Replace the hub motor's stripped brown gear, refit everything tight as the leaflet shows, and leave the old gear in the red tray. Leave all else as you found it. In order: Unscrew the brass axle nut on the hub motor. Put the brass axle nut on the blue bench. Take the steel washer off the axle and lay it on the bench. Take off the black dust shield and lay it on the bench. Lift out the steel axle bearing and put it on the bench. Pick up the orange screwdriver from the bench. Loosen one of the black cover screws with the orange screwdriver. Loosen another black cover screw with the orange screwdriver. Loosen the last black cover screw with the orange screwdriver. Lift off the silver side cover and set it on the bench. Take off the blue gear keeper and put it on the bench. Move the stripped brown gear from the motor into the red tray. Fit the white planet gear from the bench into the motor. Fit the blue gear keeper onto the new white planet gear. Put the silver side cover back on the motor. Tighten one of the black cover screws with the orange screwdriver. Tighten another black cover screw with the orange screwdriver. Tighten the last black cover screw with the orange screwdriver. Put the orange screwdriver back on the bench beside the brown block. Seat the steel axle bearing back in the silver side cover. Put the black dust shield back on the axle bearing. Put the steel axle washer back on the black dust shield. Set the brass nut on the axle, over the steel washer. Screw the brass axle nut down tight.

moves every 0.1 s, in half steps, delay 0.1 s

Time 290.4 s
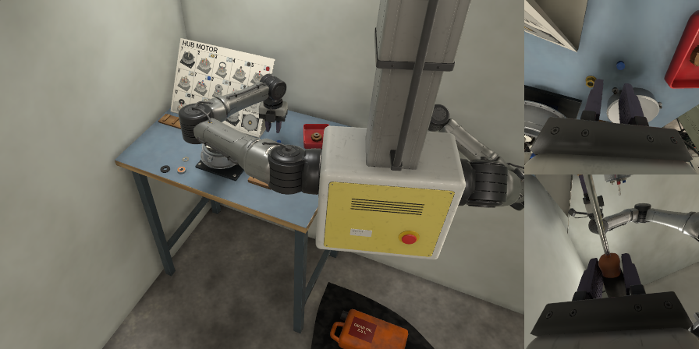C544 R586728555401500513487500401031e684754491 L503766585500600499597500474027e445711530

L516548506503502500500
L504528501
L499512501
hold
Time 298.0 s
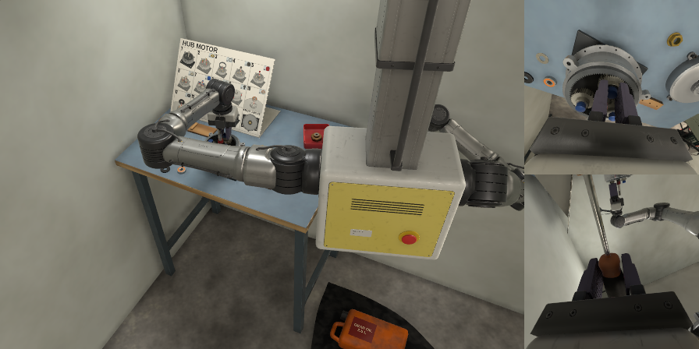C544 R586728555401500513487500401031e684754491 L458753566500600500599500483015e420701494

L500498500501500499510
hold
hold
L500494500
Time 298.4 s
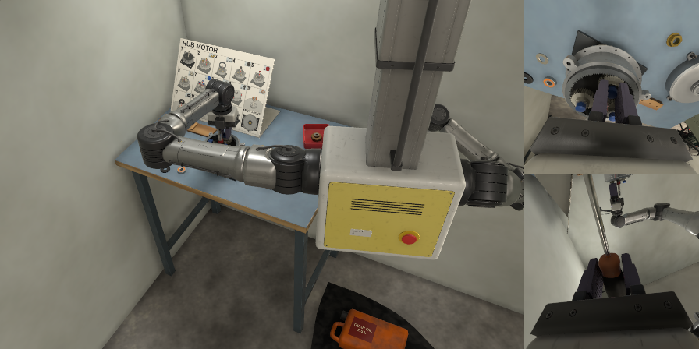C544 R586728555401500513487500401031e684754491 L458753566500600500599500483017e420701494

L500488500
L500476500
L500464500
L500452500
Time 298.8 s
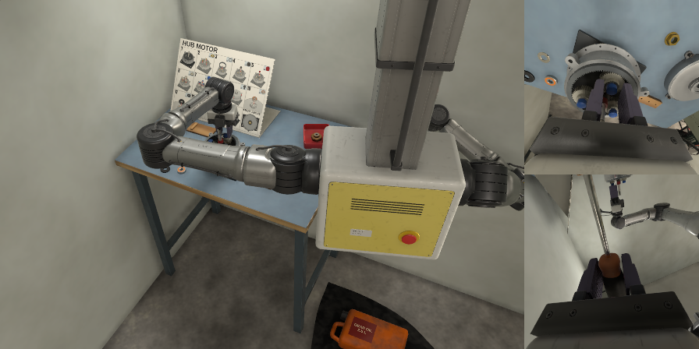C544 R586728555401500513487500401031e684754491 L458749566500600500599500483025e420700493

L500444500
L500432503e502486507
L500428503e502484510
L500450500
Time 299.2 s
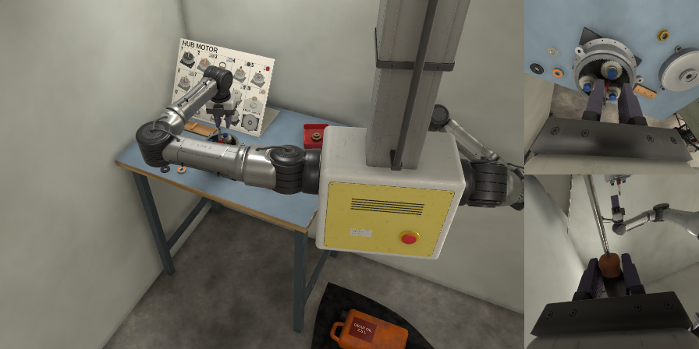C544 R586728555401500513487500401031e684753491 L458734566500600500599500483025e420697494

L499482499
hold
hold
B499500501
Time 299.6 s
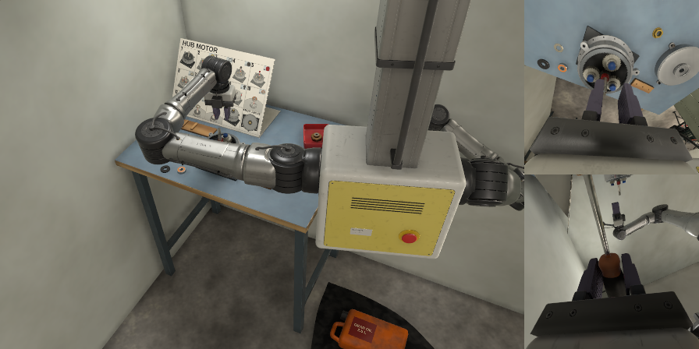C544 R586728555401500513487500401031e684753491 L458732566500600500599500483025e420697494

B494502511
B484505528
B473509546
B466513557
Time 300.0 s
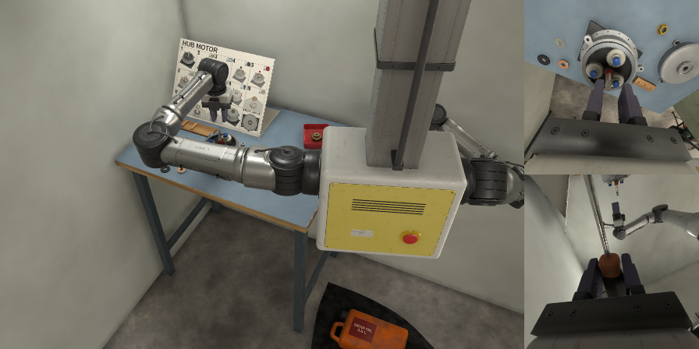C544 R579727553400500508492500400031e677753494 L451732557500600500599500488025e414697478

B465515560
L500500500 B469514554
B477511540
B489506521
